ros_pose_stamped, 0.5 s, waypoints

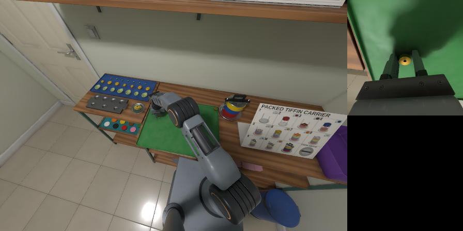R 470 421 21, 1 0 -100, 43 -91 0, 34. Base. Head 14 55. Camera 9 185 744, 55 14 -82, 25 -97 0
pose: {position: {x: 0.4702, y: 0.4208, z: 0.0213}, orientation: {x: -0.976, y: -0.218, z: -0.005, w: 0.001}}
gripper: {position: 0.0342}
base: {forward: 0.0000, left: 0.0000, turn_left: 0.000}
head: {pan: 0.253, tilt: 0.968}

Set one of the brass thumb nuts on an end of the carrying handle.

pose: {position: {x: 0.4702, y: 0.4209, z: 0.0202}, orientation: {x: -0.976, y: -0.218, z: -0.005, w: 0.001}}
gripper: {position: 0.0002}
